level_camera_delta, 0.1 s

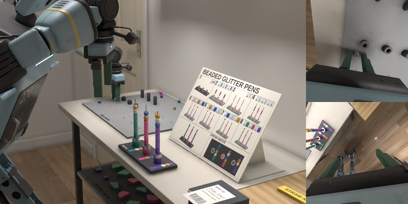R -132 321 1177, 0 100 0, -11 0 -99, 110. L -178 628 2103, 1 100 0, 48 0 -88, 28. Base. Camera 1454, 0 30 96, 100 0 0

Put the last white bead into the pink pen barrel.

R500500500 L500500500500500500484
